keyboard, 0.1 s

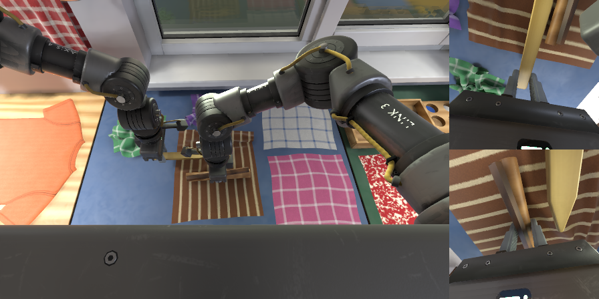R -22 672 267, 0 100 0, -7 0 100, 28. L -192 612 307, 0 100 0, 3 0 -100, 23. Base. Head 0 62. Camera 1474, 0 88 47, 100 0 0

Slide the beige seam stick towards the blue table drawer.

R> a1 w4 x3 L> x6
